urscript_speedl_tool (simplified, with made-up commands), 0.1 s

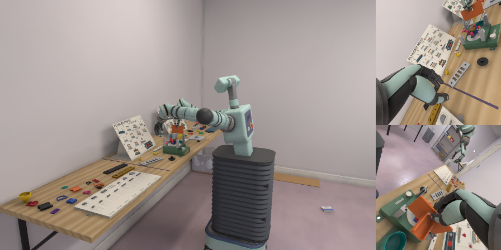R -81 479 2062, -1 100 -3, -38 -3 -93, 0, tips 13 34 104, 20 46 105, 5 46 105. L -183 436 1623, 0 100 0, 62 0 -78, 23, tips 12 -22 105, 20 -57 105, 6 -57 105. Base. Camera 687, 0 22 97, 100 -1 0

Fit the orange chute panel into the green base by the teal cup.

right: speedl(in_tool([0.000, 0.002, 0.038, 0.00, 0.00, 0.00]), a=5)
right: rq_move(255)
right: set_thumb([0.000, 0.000, 0.000])
right: set_index([0.000, 0.000, 0.000])
right: set_middle([0.000, 0.000, 0.000])
left: speedl(in_tool([0.000, 0.000, 0.000, 0.00, 0.00, 0.00]), a=5)
left: rq_move(183)
left: set_thumb([0.000, 0.000, 0.000])
left: set_index([0.000, 0.000, 0.000])
left: set_middle([0.000, 0.000, 0.000])
set_base([0.000, 0.000, 0.00])
